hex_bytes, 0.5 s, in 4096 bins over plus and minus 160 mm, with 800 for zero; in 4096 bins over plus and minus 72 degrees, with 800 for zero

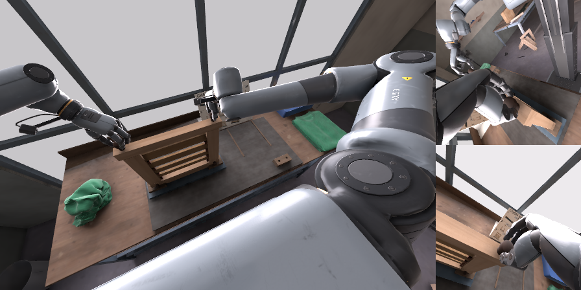R -21 420 452, 0 100 -1, -29 1 96, 24, tips 16 26 123, 25 68 124, 6 66 124, -14 43 56. L -357 419 300, 0 100 2, -100 0 6, 25, tips 17 -24 124, 25 -65 125, 6 -67 124, -14 -43 57. Base. Head -24 55. Camera 865, 0 82 57, 100 0 0

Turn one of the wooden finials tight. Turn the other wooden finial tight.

7E27FB7FE804809DCDE7F8027F38038008008008008008008008008008158058048027F2DCEE5F7F97DF7F680080C7FB8008008008008007F2800800800800800
